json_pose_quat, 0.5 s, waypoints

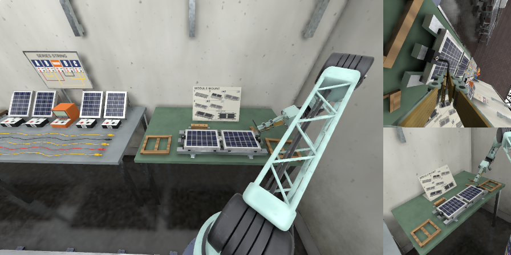R 320 -712 955, 52 72 -47, 11 49 87, 5. Base. Camera 45 156 1605, 59 -49 -64, -64 -77 0
{"arm": {"position": [0.320, -0.712, 0.955], "rotation": [0.207, 0.183, 0.837, 0.473], "gripper": 0.005}, "base": [0.000, 0.000, 0.000]}

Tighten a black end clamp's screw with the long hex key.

{"arm": {"position": [0.320, -0.713, 0.946], "gripper": 0.000}}
